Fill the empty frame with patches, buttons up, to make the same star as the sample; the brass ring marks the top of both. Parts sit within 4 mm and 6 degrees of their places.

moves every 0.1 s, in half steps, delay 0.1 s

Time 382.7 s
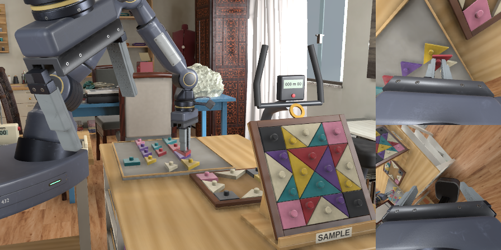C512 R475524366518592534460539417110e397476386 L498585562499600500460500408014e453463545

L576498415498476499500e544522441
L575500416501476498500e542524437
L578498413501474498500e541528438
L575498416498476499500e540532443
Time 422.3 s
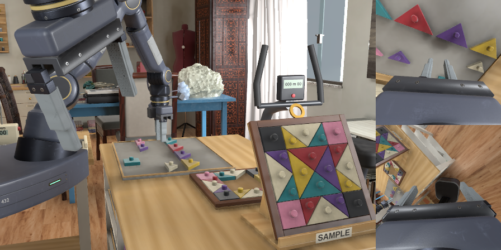C512 R475523366518592534460539417110e397476386 L472585601500600500553500415028e450465557

L432504584502458501500
L441508576500462500500
L449518564500468500500
L463526542500478500500
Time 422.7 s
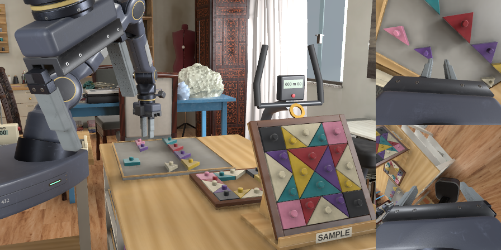C512 R475524366518592534460539417110e397476386 L458586619500600500577500436028e452471565

L479518522
hold
hold
hold
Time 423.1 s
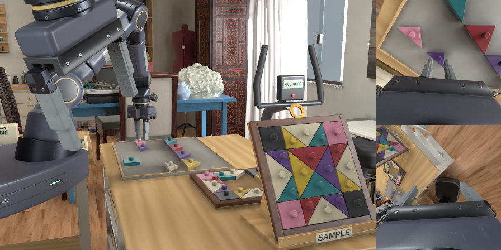C512 R475523366518592534460539417110e397476386 L453590625500600500583500444028e453476570

L500516497
L500534497
L498532499
L497520500
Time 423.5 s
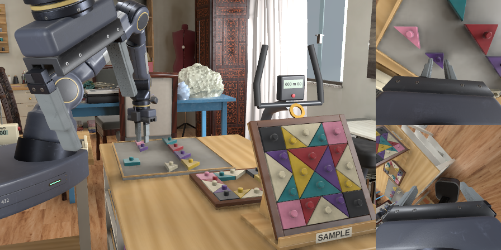C512 R475524366518592534460539417110e397476386 L453594624500600500582500443028e454478571

L498508499
hold
hold
L497498500500500500484
